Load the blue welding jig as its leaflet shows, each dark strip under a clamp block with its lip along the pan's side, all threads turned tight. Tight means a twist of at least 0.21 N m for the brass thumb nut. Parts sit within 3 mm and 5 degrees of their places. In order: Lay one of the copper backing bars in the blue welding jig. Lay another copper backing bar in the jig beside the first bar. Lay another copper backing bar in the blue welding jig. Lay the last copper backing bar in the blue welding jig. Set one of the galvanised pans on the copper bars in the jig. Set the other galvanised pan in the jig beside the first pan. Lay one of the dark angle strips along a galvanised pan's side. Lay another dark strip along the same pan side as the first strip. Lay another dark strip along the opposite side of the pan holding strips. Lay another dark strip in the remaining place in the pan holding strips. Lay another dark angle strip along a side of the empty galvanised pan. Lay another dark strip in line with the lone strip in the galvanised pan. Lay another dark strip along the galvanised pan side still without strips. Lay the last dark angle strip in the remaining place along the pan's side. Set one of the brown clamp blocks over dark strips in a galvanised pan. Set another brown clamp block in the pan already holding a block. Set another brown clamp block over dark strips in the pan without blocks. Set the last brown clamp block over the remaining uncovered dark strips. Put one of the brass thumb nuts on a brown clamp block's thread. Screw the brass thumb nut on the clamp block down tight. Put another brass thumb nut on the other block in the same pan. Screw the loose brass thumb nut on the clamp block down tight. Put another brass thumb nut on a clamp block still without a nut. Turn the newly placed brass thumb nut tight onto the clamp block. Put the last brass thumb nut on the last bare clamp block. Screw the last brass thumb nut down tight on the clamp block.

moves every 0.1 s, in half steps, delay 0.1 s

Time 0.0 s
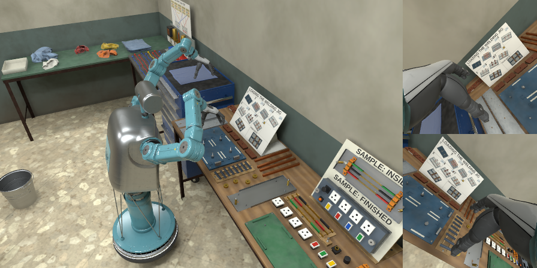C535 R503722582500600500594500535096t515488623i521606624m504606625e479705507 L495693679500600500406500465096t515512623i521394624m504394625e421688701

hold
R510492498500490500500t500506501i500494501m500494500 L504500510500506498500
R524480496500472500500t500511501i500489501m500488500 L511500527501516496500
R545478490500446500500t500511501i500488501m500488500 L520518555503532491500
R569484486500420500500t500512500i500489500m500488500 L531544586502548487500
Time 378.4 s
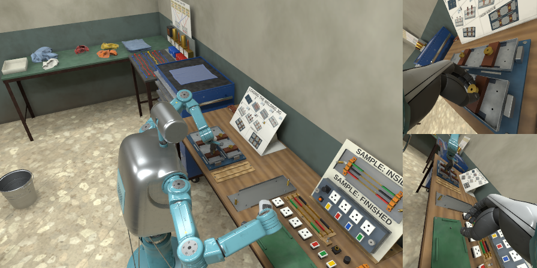C535 R552753452506597525520474594022t515529624i522565625m504565625e482730395 L505785605498600502478501403018t516471624i524438625m506437625e465713638

L500502500500596500500t502470488m500516493e429496549
L498502500498620500500
L498502498500620500500e379512563
L498502498500618500500t502469487e373518554
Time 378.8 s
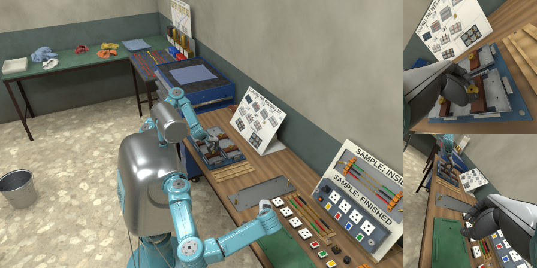C535 R552753452506597525520474594022t515529624i522565625m504565625e482730395 L505785605499600503417501445018t515471624i524438624m507437625e447713648

L498502498500614500500
Re500502500 L498502500498602498500e403518525
L498502500498588498500
L498502498498580500500
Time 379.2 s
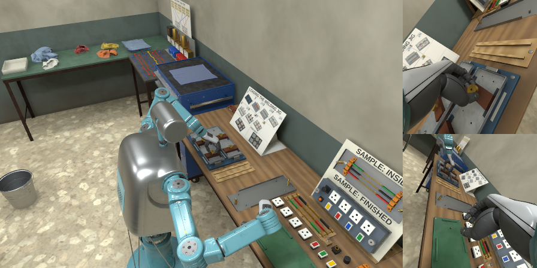C535 R552753452506597525520474594022t515529624i522565625m504565625e482730395 L504785605501600503401501516018t515470624i524438624m507437625e427716654

L498502500498574500500
L498502500498570498500e490516504
Re500502500 L500502500500568498500e503532506
L500502500500570500500e513544506
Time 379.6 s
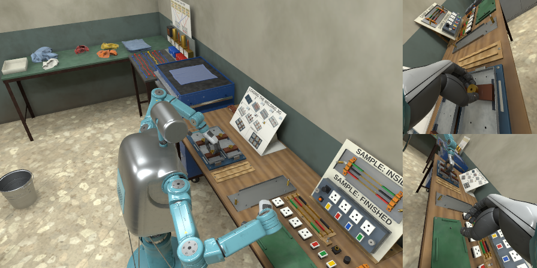C535 R552753452506597525520474594022t515529624i522565625m504565625e483730395 L504785605503600502422501563018t515470624i524438624m507437625e425719655

Re498494500 L500502500500580502500e531548503
L500502502498592502500
L498502502498602500500t504470488m498517492
L500502500500612500500
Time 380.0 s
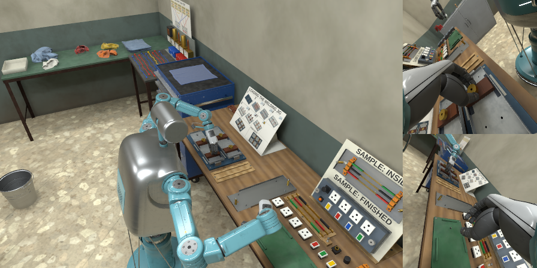C535 R552753452506597525520474594022t515529624i522565625m504565625e482729395 L504785605503600500475501597018t515470624i524438624m506437625e434727654

L500502500500620500500
L500502500500622502500e609504459
L500502500500622502500
L500502500502622502500e594490447
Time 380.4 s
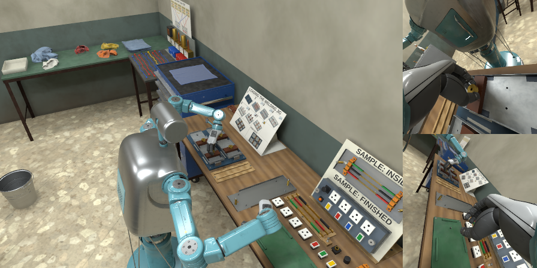C535 R552753452506597525520474595022t515529624i522565625m504565625e482729395 L504785605502600497558501582017t517470624i524438624m505438625e455728647

L500502500502622500500e580486448
L500502500502622502500t501470487e568484448
L500502500502622502500e556470450
L500502500502622500500e545454454
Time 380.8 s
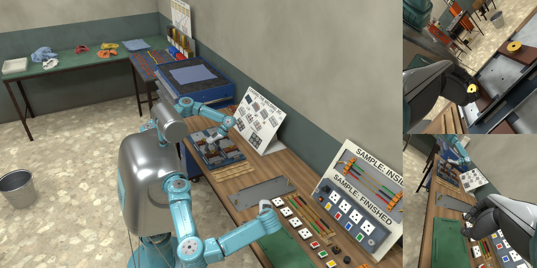C535 R552753452506597525520474595022t515529624i522565625m504565625e482729395 L504785605500600496600501508017t517470624i524438624m505438625e470724637

L500502500502612500500e528456465
L500502500502598502500t499470488e518460473
L500502500502568502500e509464480
L500502500502532500500
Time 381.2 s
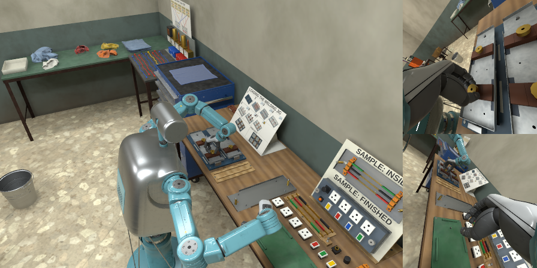C535 R552753452506597525520474594022t515529624i522565625m504565625e482729395 L505785605497600498582501443017t517470624i524438624m505438625e474715631

hold
hold
hold
L498500500502494500500t499478492i498509497m500511495
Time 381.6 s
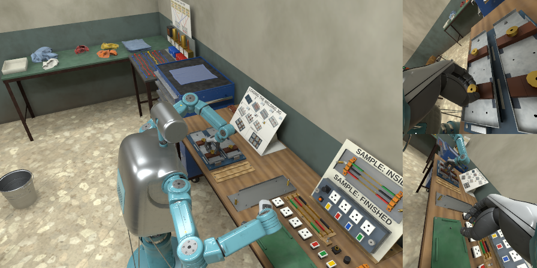C535 R552753452506597525520474594022t515529624i522565625m504565625e482729395 L505785605498600498580501440017t517470624i524438624m505438625e474715630

L498500500502488500500t499494499i500503500m500503499
L498500500500476500500t500501500i500499500m500499500
L498500500500458500500i500499500m500499500
L500500500500426500500t501501500i500498500m500499500e492510512
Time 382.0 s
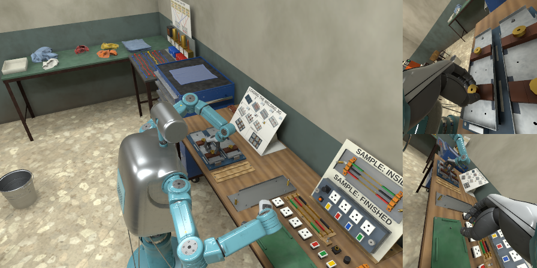C535 R552753452506597525520474594022t515529624i522565625m504565625e482729395 L504785605498600498589501455022t516473624i524437625m505436625e473716631

L500498502500398500500t501501500i500498500m500498500
L500498502500384500500t501503500i500496500m500496500e471510531
L500498500500380500500
L500498500502380500500i500499500m500497500e445504546
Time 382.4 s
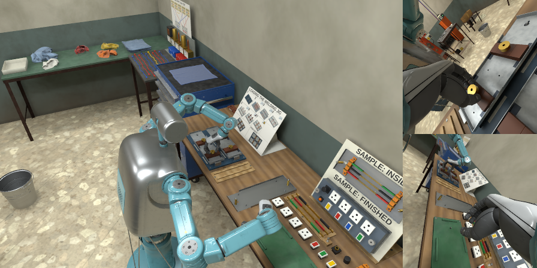C535 R552753452506597525520474594022t515529624i522565625m504565625e482729395 L504785605500600498595501532028t517476624i524433625m505433625e468718637

L500500500500382502500t499501500i500499500m501498500
L500500500500382500500t499500500i500499500e419496550
L498500500500382500500m501499500
L498498500500380500500t499500500i500499500
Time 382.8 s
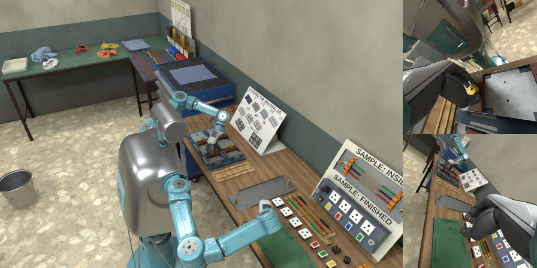C535 R552753452506597525520474594022t515529624i522565625m504565625e482729395 L504785605501600500537500593030t516476624i524432625m506431625e452718647

L498498500500382500500
L500498500500386498500
L500498500500390498500
L500498498498404498500
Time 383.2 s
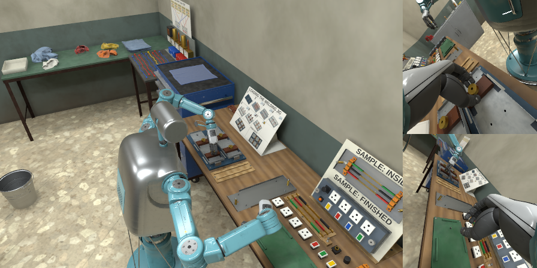C535 R552753452506597525520474594022t515529624i522565625m504565625e482729395 L504785606500600501455499589031t515476624i524431625m506430625e432718653

L499498496498422498500e459474499
L500498498500430500500e473482498
L498498498500432500500e474508504
L498498498498430500500e481530509
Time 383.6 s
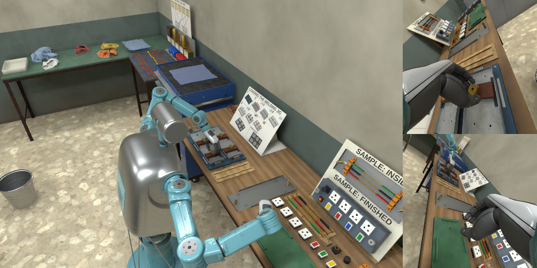C535 R552753452506597525520474594022t515529624i522565625m504565625e482729395 L504784605501600501416500554031t515476624i524431625m506430625e425715654

L500500500498428500500
L502500500500426500500
L502500500500416500500
L502498500500406500500
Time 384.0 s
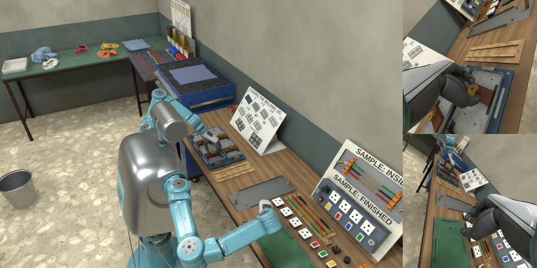C535 R552753452506597525520474595022t515529624i522565625m504565625e482729395 L504785605499600501400499501031t515476624i524431625m506430625e428718654

L502500500500396500500
L502500500500386500500e621478461
L502500500500390500500
L500500500502404500500
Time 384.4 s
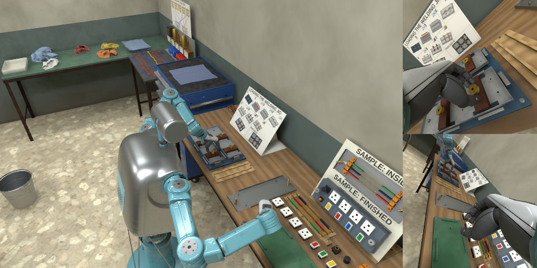C535 R552753452506597525520474595022t515529624i522565625m504565625e482729395 L504784605500600499428500431031t515476624i524431625m506430625e449715648

L498502500502434500500
L498502500502468502500
L500500500
Le503490495
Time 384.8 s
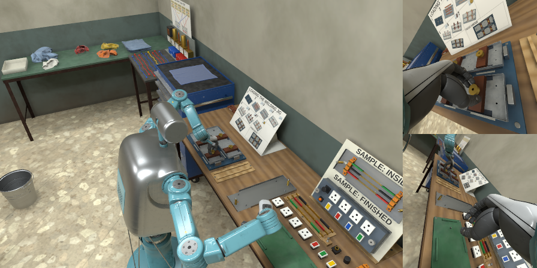C535 R552753452506597525520474595022t515529624i522565625m504565625e482729395 L504784605500600500452501412031t515476624i524431625m506430625e458715643

hold
hold
Lt500497500i500502500m500503500
Lt500495500i500503500m500505500
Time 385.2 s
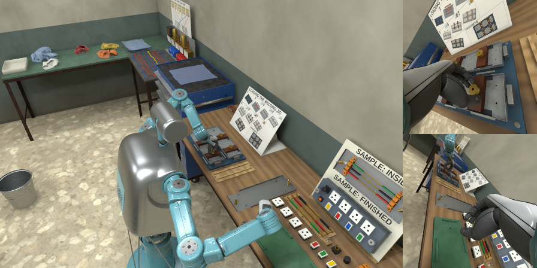C535 R552753452506597525520474595022t515529624i522565625m504565625e482729395 L504784605500600501451500413030t516476624i524431625m506431625e458714643

Li500503500
Lt500496500i500503500m500505500
Lt499501500i500503500m500505500
Li500504500m501500500
Lt500493498i500502499m500503498
Lt502479494i499506498m500509496
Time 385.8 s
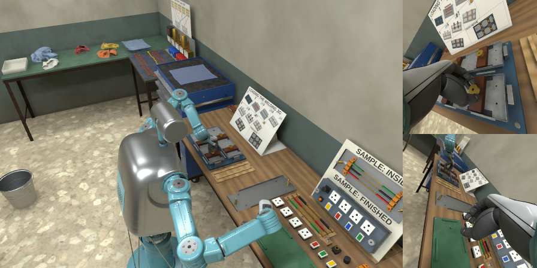C535 R552753452506597525520474595022t515529624i522565625m504565625e482729395 L504784605500600501451500413021t515472624i524436625m506436625e458714643

Lt503471490i498512496m499514494
Lt502478493i498510497m499512495
L500500500500510500500
L500500500498550500500
L500500500498590500500
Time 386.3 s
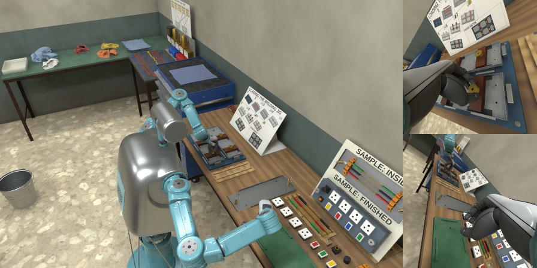C535 R552753452506597525520474594022t515529624i522565625m504565625e482729395 L504784605499600500439500421019t516470624i523436625m506437625e454715645

L500500500500610498500t501479493e381518553
L500500500500612498500t501475491i499512497m500513495
L500500500500606500500t501472489i498513496m500514494e395518528
L498500500500598500500t502469487i498514495m500516493
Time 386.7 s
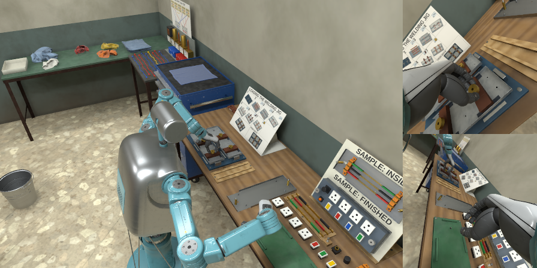C535 R552753452506597525520474594022t515529624i522565625m504565625e482729395 L504784605499600500401499487018t516470624i524437625m506437625e431718654

L500502498500588500500
L500502498498580500500
L500500500498574500500
L500500500500574500500
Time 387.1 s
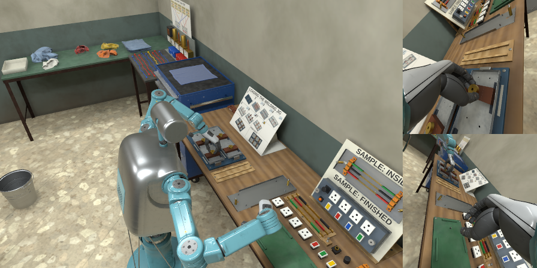C535 R552753452506597525520474594022t515529624i522565625m504565625e482729395 L504785605499600500410499544018t515470624i524437625m506436625e424720655

Re500498500 L500500500500578500500e517526503
L500500500500580500500e525544504
L500500500500588498500e544544499
L500500500500602500500
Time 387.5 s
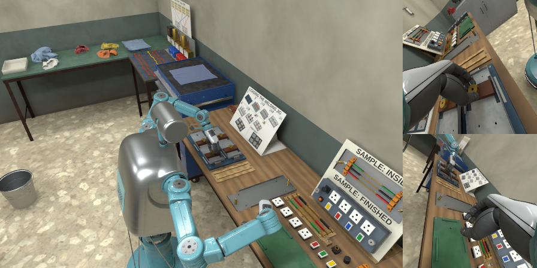C535 R552753452506597525520474595022t515529624i522565625m504565625e482729395 L504785605500600500450500586018t515470624i524437625m506436625e430726655

L500500498500612500500
L500500498500614500500
L498500498500614500500e596502465
L498500498500616500500
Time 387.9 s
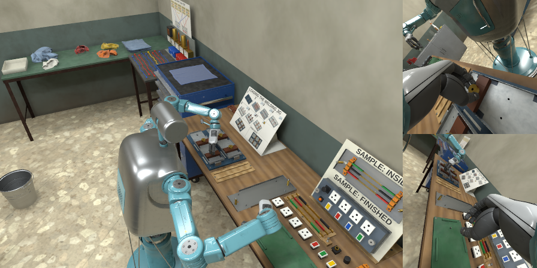C535 R552753452506597525520474595022t515529624i522565625m504565625e482729395 L504785605500600500528500596018t515470624i524437625m506436625e449729650

L498502498502616500500e589488452
L498502498502614500500
L498500498502614500500e569486452
L498502498502614500500e557468454
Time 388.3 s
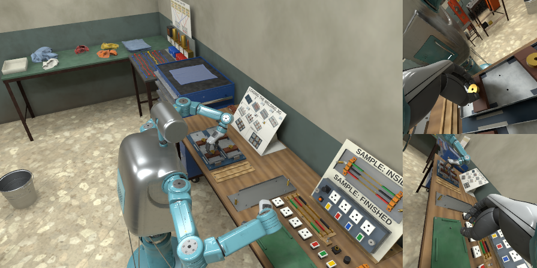C535 R552753452506597525520474595022t515529624i522565625m504565625e482729395 L504785605500600499590501544018t515470624i524437624m507437625e465728640

L498502500504616497500e549450453
L498500500504616497500e534446460
L498500500502606500500e521450468
L498502502502592500500
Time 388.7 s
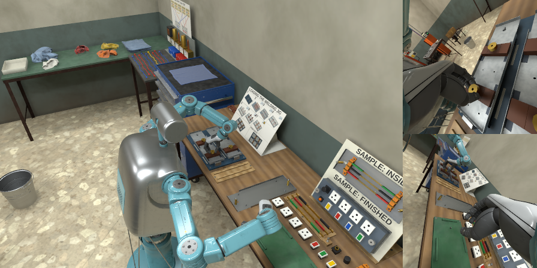C535 R552753452506597525520474595022t515529624i522565625m504565625e482729395 L504785605500600499594500465018t516470624i524437625m507437625e473718632

L498500502502564500500
L498500502502530498500
hold
hold
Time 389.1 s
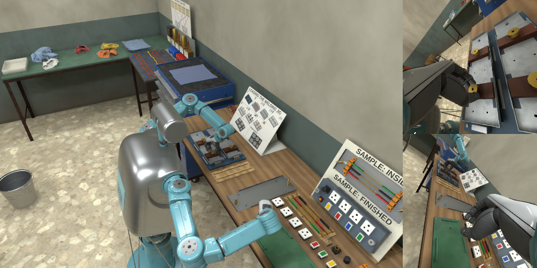C535 R552753452506597525520474594022t515529624i522565625m504565625e482729395 L504785605500600499580500440018t516470624i524437625m507437625e473716631

L498500502502496500500t501478492i498509497m499511495
L498498502502488500500t500493498i499503499m500503499
L498498502502474500500t500501500i500499500m500499500e498496500
L498498502502458498500t500501500i500499500m500499500
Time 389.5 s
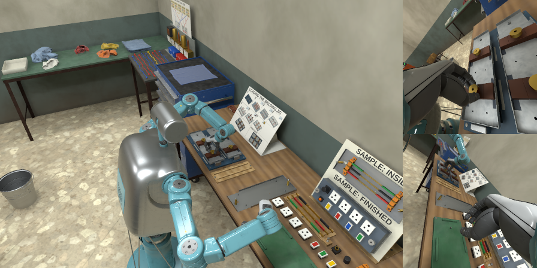C535 R552753452506597525520474594022t515529624i522565625m504565625e482729395 L504784605499600500585501448021t515472624i524436625m506436625e473716631

L500498500502428498500t500501500i500498500m500498500
L500500502500400498500t501501500i500498500m500498500e485510519
L500500502500386500500t501504500i500495500m500495500
L500500502500382500500t500503500e462508537
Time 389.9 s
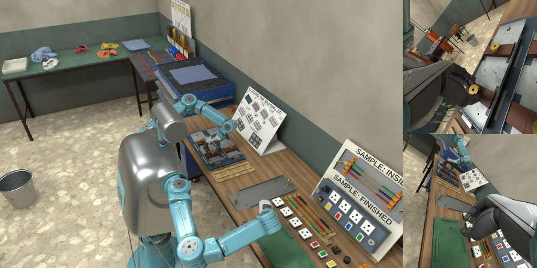C535 R552753452506597525520474594022t515529624i522565625m504565625e482729395 L504784605500600500600500510027t516475624i524433625m506433625e470718635

L500500502500382500500i500498501
L500500502500382500500t499500500e433504550
L500500500500384500500
L500500500500384500500e411498550
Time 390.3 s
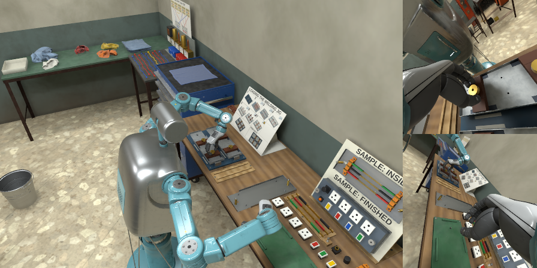C535 R552753452506597525520474594022t515529624i522565625m504565625e482729395 L504784605500600501558500582031t515477624i524431626m506430625e458720644

L500500502500382498500
L498500502500382498500e401488537
L498500500500384498500
L500498500500388498500i500499500
